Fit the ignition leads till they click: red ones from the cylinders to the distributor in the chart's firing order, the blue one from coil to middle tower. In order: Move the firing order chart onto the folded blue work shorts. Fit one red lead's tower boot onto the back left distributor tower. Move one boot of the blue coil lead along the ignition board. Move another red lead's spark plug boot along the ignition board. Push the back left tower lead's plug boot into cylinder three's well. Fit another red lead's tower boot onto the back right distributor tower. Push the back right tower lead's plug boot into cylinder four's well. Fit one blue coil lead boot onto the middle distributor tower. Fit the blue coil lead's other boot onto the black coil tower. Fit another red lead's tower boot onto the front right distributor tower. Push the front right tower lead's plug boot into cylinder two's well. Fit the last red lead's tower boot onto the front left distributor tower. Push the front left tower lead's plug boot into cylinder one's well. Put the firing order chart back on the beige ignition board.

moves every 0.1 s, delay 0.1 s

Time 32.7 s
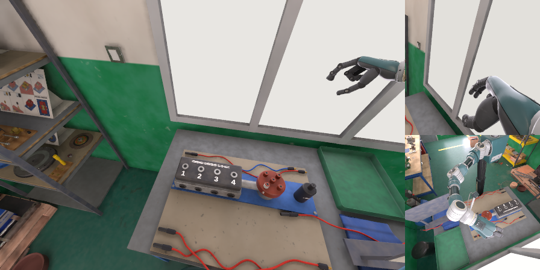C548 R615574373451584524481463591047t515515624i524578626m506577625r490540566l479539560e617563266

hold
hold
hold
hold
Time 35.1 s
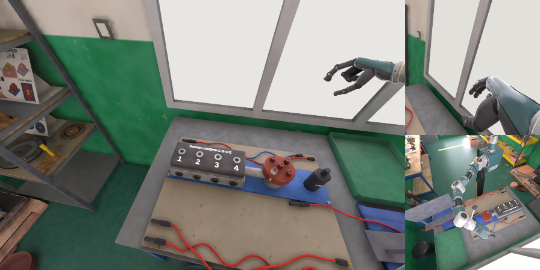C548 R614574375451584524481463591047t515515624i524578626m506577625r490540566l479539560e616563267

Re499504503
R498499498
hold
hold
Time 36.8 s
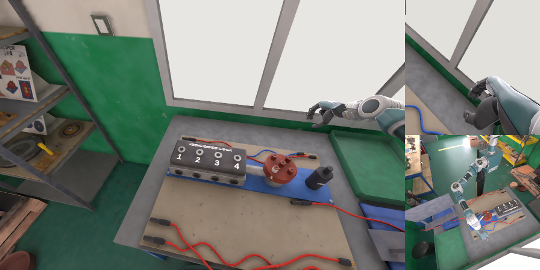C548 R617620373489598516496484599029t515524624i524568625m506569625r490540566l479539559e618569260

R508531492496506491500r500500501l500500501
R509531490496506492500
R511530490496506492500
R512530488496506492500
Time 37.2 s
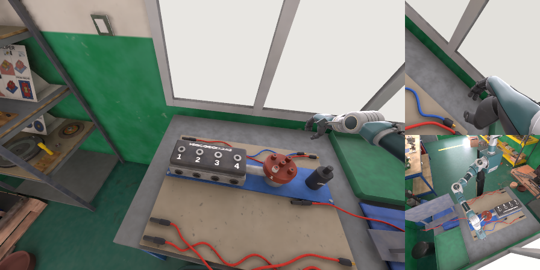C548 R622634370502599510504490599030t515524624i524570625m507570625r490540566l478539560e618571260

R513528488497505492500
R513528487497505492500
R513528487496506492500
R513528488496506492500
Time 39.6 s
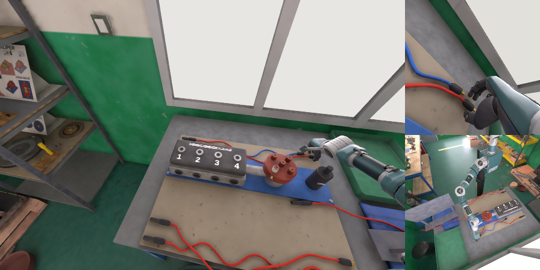C548 R635664361526597497517498598031t515524624i524570625m507570625r490540566l478539560e614580264

hold
hold
R499501499t500504500i500495500m500496500
R499502499
R499503498i500495500m500496500
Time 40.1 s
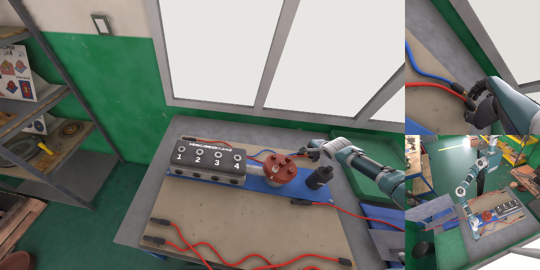C548 R635665362526597498517498598029t515525624i524569625m507569625r490540566l478539560e614581264

R499504497t500503501i500494500m500496501
Ri500494500m500496501
Rt500504500i500493499m500495500
Rt500499499i500492499m500494499
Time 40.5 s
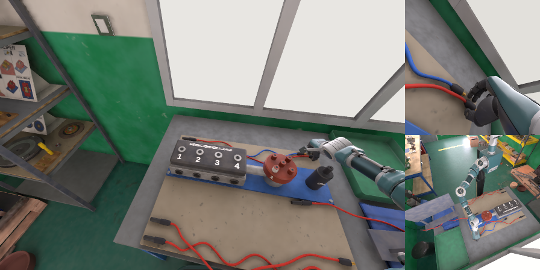C548 R635665362525597499517497598021t515529625i524566626m506563626r490540566l478539560e614581265

Ri500491499m500496499
Rt500499500m500499500
R498504496i500490499m500501500
R498496495t499500500i500489498
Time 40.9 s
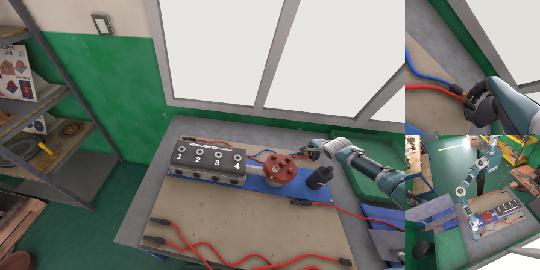C548 R636665362525597499518496598020t515527624i524564627m507559626r490540566l478539560e614581265

R498487495i499488498
R499476498499499501500t500506499i499494498m500497499e505486497
R499470499499498504500t502519495i498493497m499492497r500500498l501500498
R501464500498497509500t504528491i497490496m499488495r500500497
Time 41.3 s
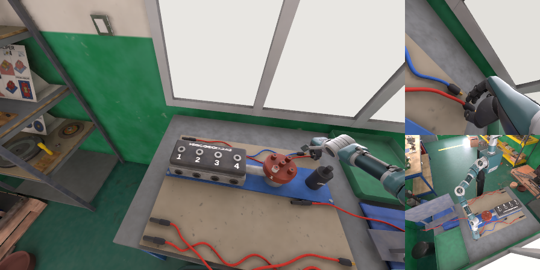C548 R635660361525597498517498599016t514526625i524555626m507560625r490540566l478539560e615578263

R502460500497496514500t504528489i497486494m499489494r500500497l501500497
R502456501497495517500t504527490i497484494m499489495r500500497
R502454502498495518500t503526490i496483493r500500497l501500497
R501454502498495519500r500500497
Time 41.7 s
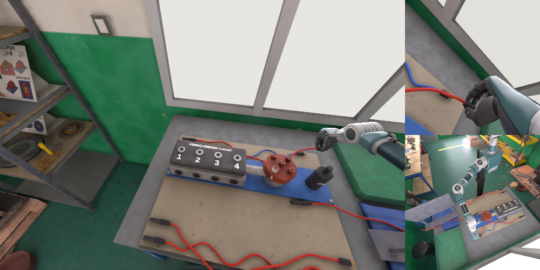C548 R636642362505600495510505599010t515531624i525556626m506557624r490540562l479539557e617571262

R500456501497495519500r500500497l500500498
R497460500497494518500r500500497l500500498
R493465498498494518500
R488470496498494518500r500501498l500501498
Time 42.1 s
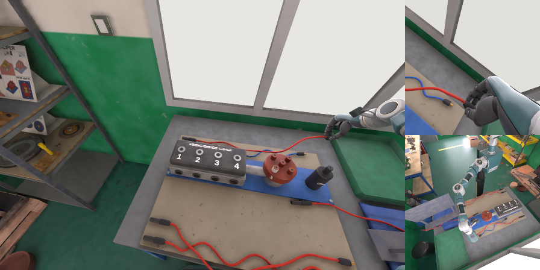C548 R635627363482598491502509600010t515531624i523557626m505556624r491540559l479539554e615570266

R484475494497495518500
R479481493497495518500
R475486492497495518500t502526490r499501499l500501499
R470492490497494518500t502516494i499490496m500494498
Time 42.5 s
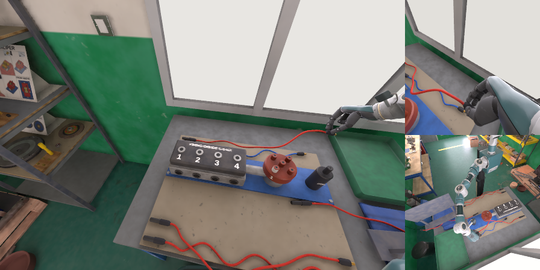C548 R627615361455588486490511599000t515543620i522550624m505549621r491541557l479540552e612569273

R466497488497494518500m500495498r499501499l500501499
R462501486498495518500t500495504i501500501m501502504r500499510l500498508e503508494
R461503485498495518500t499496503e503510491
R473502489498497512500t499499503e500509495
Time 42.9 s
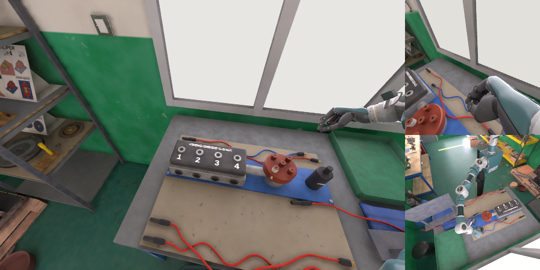C548 R614614357437575479480511597000t516543622i524550625m505549623r490541558l478540553e613572271

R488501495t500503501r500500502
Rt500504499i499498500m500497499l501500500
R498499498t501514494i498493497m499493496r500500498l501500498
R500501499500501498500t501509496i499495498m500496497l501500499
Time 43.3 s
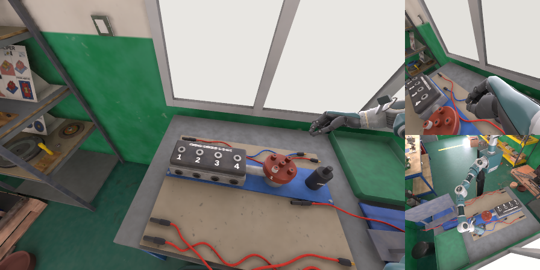C548 R607614355430568476476510597000t515541625i524551626m506551625r490540566l478539559e613574269

R503505500501502495500t500497499i501506500m500507500r500500499
R507511503501504491500t500484501i501514501m500514501r500500501l500500501
R510516505501506487500t500481501i500517500m500518501
R512519506502507484500i499514500r500500501l500500501
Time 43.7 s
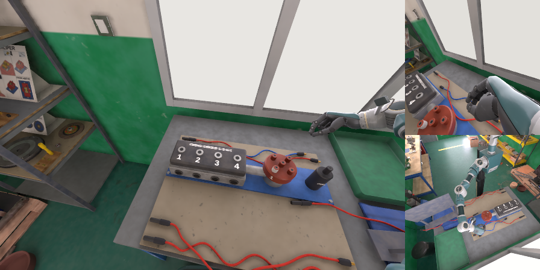C548 R609617356434572478480511597003t515538623i524556625m506556625r490540565l479539558e614574268

R513520505502507483500m500507500
R513521504502508483500i500503500
R512521504501508483500m500501500
R512522503501508482500
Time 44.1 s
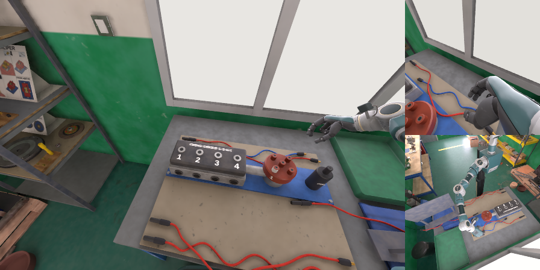C548 R616626359451586486493512599031t515524624i523570625m506569625r490540566l479539559e616573264

R512522502502508482500
R511522500502508483500
R511522498502507483500
R511523497502507483500
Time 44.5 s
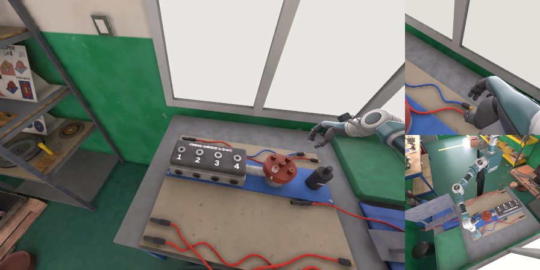C548 R622637360473596491508511599031t515523624i524570625m506570625r490540566l479539559e617573261

R510524496502508483500
R509524494502508483500
R509524493501507482500e500500500
R509523492501507483500
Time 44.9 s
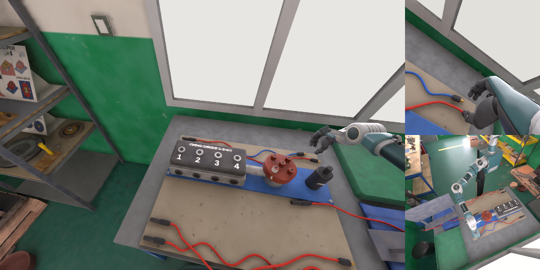C548 R628647359496600495520505598031t515523624i524570625m506570625r490540566l479539559e618573258

R508521493502507485500
R506519493501506488500
R504513494501504491500
R502506496501502494500
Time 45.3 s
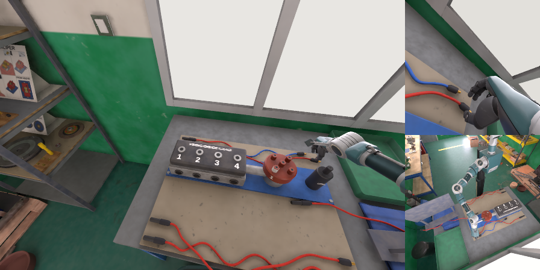C548 R633657356518598496531498595031t515523624i524570625m506570625r490540566l479539559e617575259

hold
hold
R499500500
R500505500500500499500
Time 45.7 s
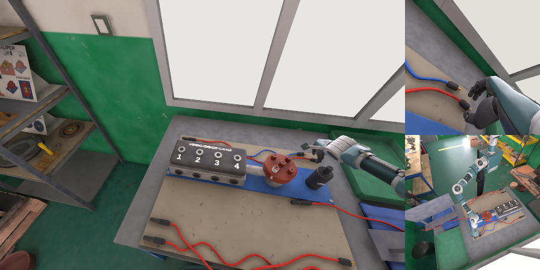C548 R634658356522597496532496595031t515523624i524570625m506570625r490540566l479539559e617575259

R501510501499500498500
R501512501
R501511500
R500510499
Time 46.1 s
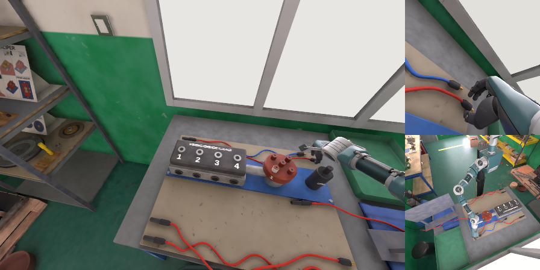C548 R635662357523597495532497595031t515523624i524570625m506570625r490540566l479539559e616577261

R499509499
R499505499
hold
hold
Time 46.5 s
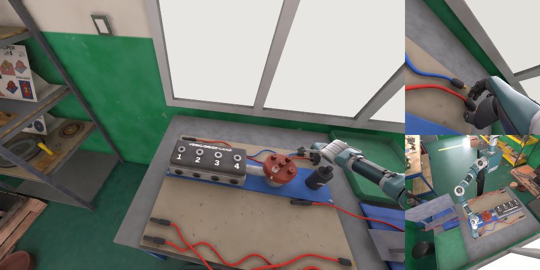C548 R635665357524597496532497595031t515523624i524569625m506570625r490540566l479539559e615579262

R499502498t500503500i500498500m500497500
R499503498t500505500i500496500m500495500
R500504498i500495500m500495500
R500505498t500506500m500495500
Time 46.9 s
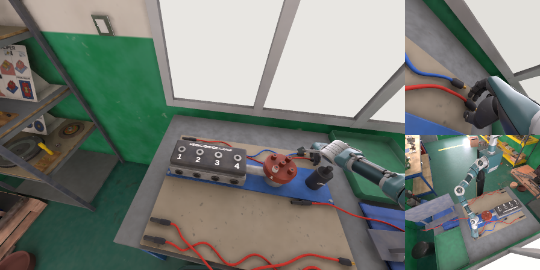C548 R635665357523597496532496595029t515524625i524569626m506566625r490540566l479539559e616579262

Ri500494500m500495500
Rt500506500i500494500m500495500
Rt500507500i500493500m500495500
Rt500501500i500492499m500497500
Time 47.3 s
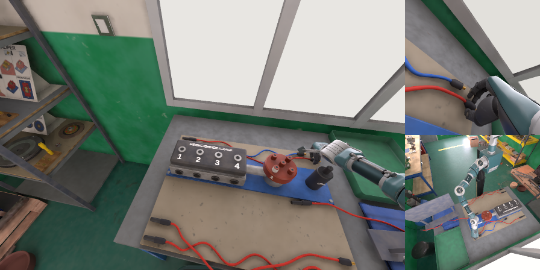C548 R636665358523597497532496595019t515529625i524566626m506561626r490540566l479539559e616580262

Ri500491499m500500499
Ri500490499
hold
Ri499488498
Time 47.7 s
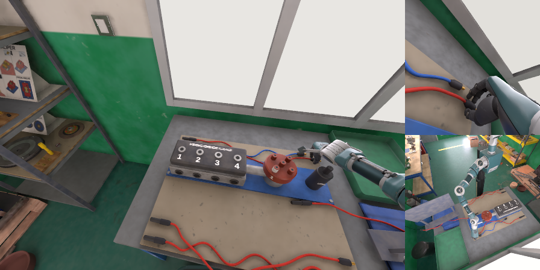C548 R636665358524597497532495595019t515529625i525564627m506561625r490540566l479539559e616580262

R497507495498499500500i499487498
Rt501512497i498488496m500496498r500500499
Rt502522493i496484494m500491496r500500497l500500498
Rt503528489i495480491m499487494l501500497
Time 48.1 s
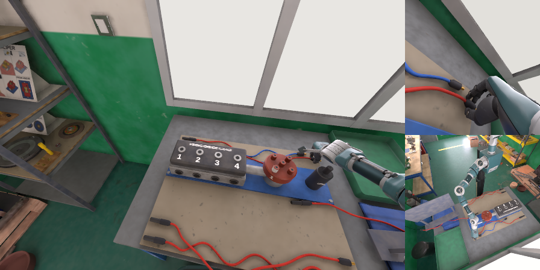C548 R636665358523597498532495595015t515531624i525561628m506561625r490540565l479539559e615580262

Rt502525490r500500497
Ri496479492m499486494r500500497l501501497
R498506494i497480493r500500497
R498505494r500500497l500500498
